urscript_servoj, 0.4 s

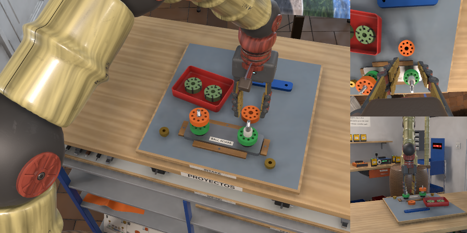R joints 12 23 32 82 0 43 -18, 629 -124 97, 0 0 -100, 11 -99 0, 47. Torso joints 259. Camera 9 -295 868, 53 34 -78, 44 -90 -9
servoj([0.2057, 0.4035, 0.5568, 1.4266, -0.0013, 0.7549, -0.3158])
rq_move(164)
set_torso([0.259])

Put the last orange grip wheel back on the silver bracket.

servoj([0.1829, 0.5088, 0.5435, 1.3342, 0.0012, 0.7476, -0.2946])
rq_move(130)
